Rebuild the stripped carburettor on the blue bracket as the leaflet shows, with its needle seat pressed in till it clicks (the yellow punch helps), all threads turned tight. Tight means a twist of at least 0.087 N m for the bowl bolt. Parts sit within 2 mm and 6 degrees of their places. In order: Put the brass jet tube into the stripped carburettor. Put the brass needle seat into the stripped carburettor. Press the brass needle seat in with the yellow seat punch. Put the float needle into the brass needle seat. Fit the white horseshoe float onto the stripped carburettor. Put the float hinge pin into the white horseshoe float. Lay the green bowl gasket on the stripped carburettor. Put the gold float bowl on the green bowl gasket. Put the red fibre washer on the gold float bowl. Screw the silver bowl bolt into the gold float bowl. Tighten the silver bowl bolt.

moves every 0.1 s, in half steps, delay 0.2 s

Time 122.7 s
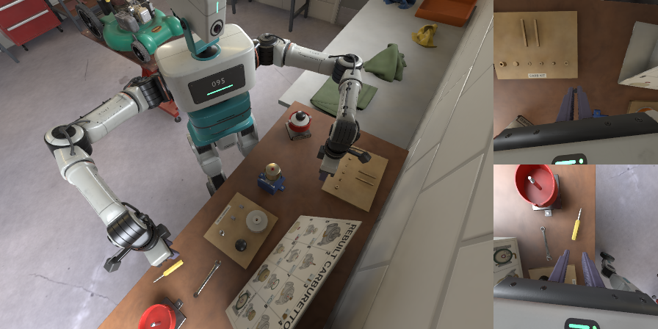C560 R432682281500600500433500574031e379608334 L559691349500600500461500408009e581629421

L407468514500482500500
L407468514500480500500
L407474514501482502500
L409480515501484502500e473482465
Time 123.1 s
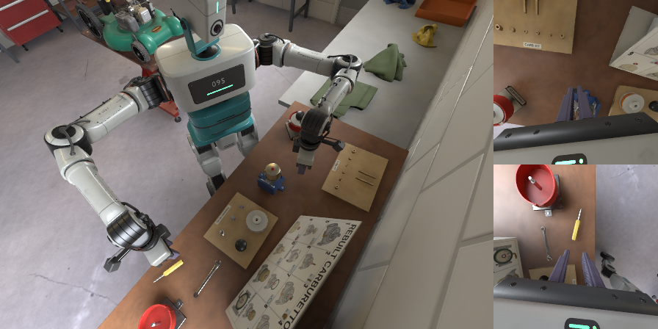C560 R432682281500600500433500574031e380608334 L539683352501600499474500403009e577626416

L422492512501486502500
L440506509501490502500
L466518505
L489520501
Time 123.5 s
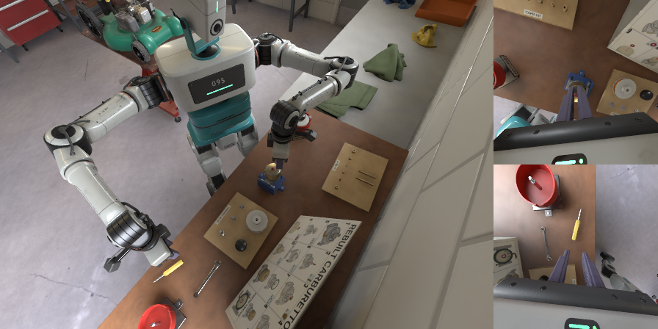C560 R432682281500600500433500574031e380607334 L519679355501600500487500401009e571623408

L500514500
hold
hold
L500500500
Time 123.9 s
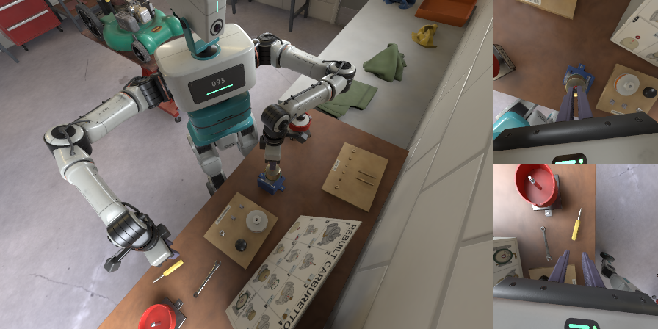C560 R432682281500600500433500574031e379607334 L515682356500600500489500401009e570625406

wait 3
L500504500
L500510500
L500512500
L500510500
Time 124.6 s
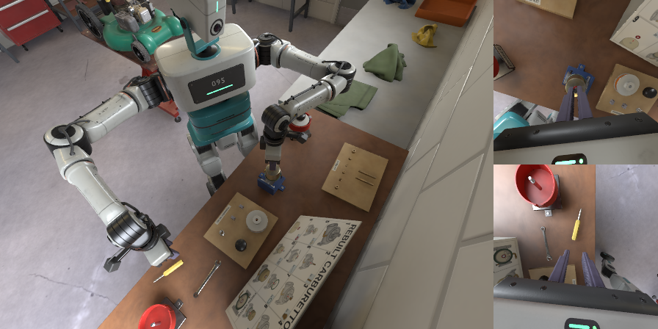C560 R432682281500600500433500574031e379607334 L515683356500600500488500401009e570625406

L500510500
L500508500
hold
hold
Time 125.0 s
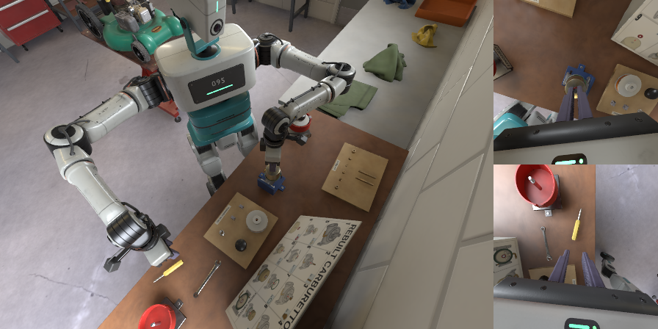C560 R432682281500600500433500574031e379607334 L515685356500600500488500401009e570626406

L500504500500542500500
L500504500500586500500
L500504500500600500500e500502500
L500504500500602500500
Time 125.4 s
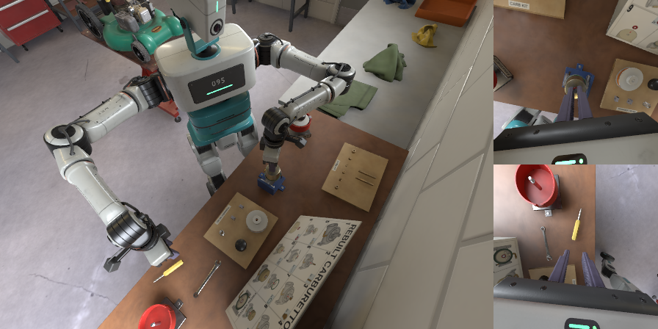C560 R432682281500600500433500574031e379607334 L515685356500600500467500406009e570626406

L500504500500602500500
L500504500500602500500
L500504500500604500500e500502500
L500504500499604498500
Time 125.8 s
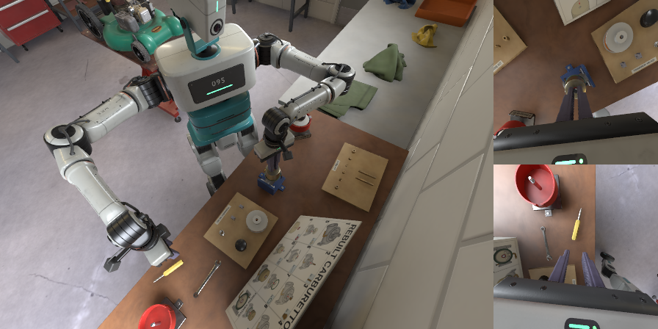C560 R432682281500600500433500574031e379607334 L515685356500600500411500455009e570627406

L500504500499602498500
L500504500500602500500
L500504500502602499500e500500500
L500504500500602500500
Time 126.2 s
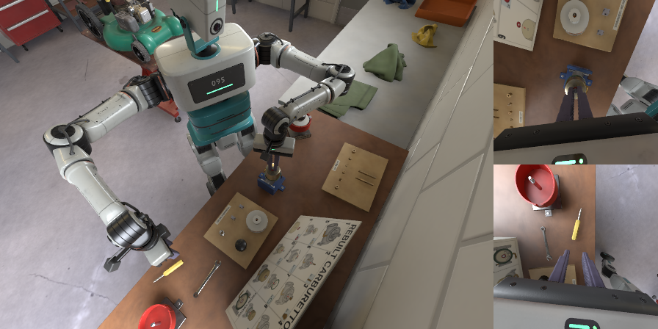C560 R432682281500600500433500574031e379607334 L515685356500600500405500531009e570628406

L499504498500602500500
L498504501500602500500
L498504501500602500500
Re501500502 L498504501502602499500e499498498
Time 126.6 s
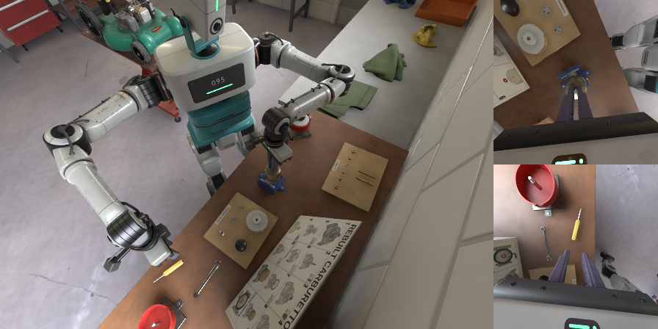C560 R432682281500600500433500574031e379607334 L515685356500600500454500589009e570628406

L498504501502602499500
L498504501500604500500
L498504501500604500500
L498504501500602500500
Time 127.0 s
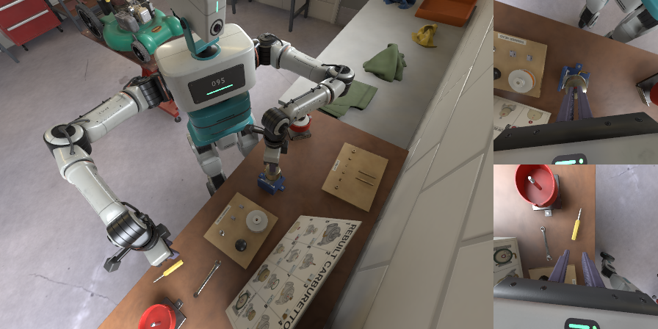C560 R432682281500600500433500574031e380607334 L515685356500600500529500596009e570628406

L498504501500602500500e502502499
L498504501500602500500
L498504501502602499500
L498504501502602499500
